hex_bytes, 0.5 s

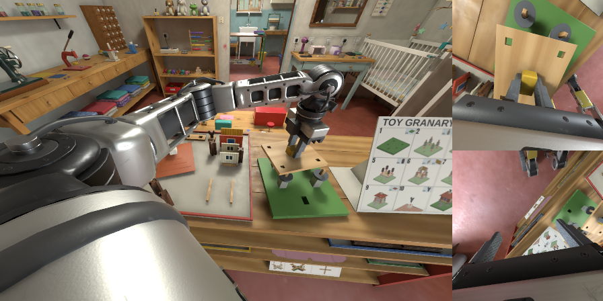R 362 96 -7, 0 100 0, -73 0 69, 110. L 214 325 349, -1 100 0, 23 0 -97, 26. Base. Head 43 43. Camera 481, 0 68 73, 100 0 0

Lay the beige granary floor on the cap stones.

8008008008008008000009EB80E8937F9802A1CFFF800800800800800
